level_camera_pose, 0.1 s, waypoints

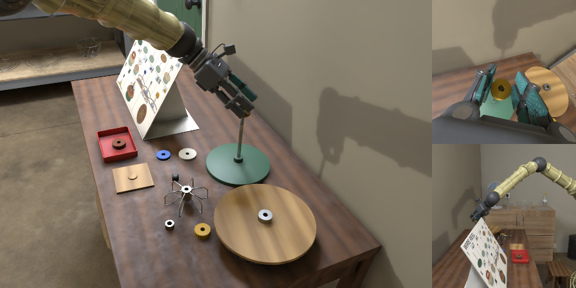R 94 483 826, 75 64 -18, -24 0 -97, 41. Camera 697, 2 60 80, 100 -4 0
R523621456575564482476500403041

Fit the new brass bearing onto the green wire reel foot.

R523635456575564482476500403032
